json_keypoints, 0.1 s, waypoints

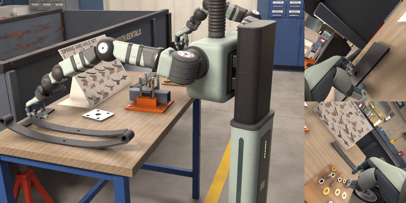R 439 -373 992, 0 1 -100, 96 26 0, 10, tips 12 23 105, 12 56 106, 6 36 62, -9 34 55. L 702 380 801, 2 1 -100, -96 -27 -2, 34, tips 13 -7 92, 13 -71 93, 5 -36 62, -8 -34 56. Base. Camera -574 1266 1388, 56 -76 -34, -81 -59 -3
{"right": {"points": [439.9, -374.3, 1111.6, 424.8, -376.5, 991.6, 454.0, -368.6, 991.6], "thumb": [12.5, 23.0, 104.6], "index": [12.4, 55.7, 105.5], "middle": [5.7, 36.0, 62.1], "ring": [-8.6, 34.2, 55.0]}, "left": {"points": [699.4, 378.9, 920.9, 675.9, 373.0, 800.4, 727.9, 387.3, 801.6], "thumb": [13.1, -7.4, 92.5], "index": [12.6, -71.4, 93.5], "middle": [5.1, -36.4, 62.3], "ring": [-8.4, -33.8, 55.6]}, "base": [0.0, 0.0, 0.000]}

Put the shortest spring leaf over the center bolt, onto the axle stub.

{"right": {"points": [439.7, -374.5, 1111.6, 424.4, -376.7, 991.6, 454.0, -368.7, 991.6], "thumb": [12.7, 24.2, 104.6], "index": [12.3, 55.3, 105.4], "middle": [5.5, 36.8, 61.4], "ring": [-8.6, 34.0, 54.7]}, "left": {"points": [699.7, 379.0, 920.2, 679.9, 374.2, 799.7, 724.1, 386.4, 800.7], "thumb": [13.5, -13.0, 90.3], "index": [13.6, -66.4, 91.4], "middle": [5.1, -36.6, 61.5], "ring": [-8.3, -33.8, 54.8]}, "base": [-0.1, -0.1, 0.000]}
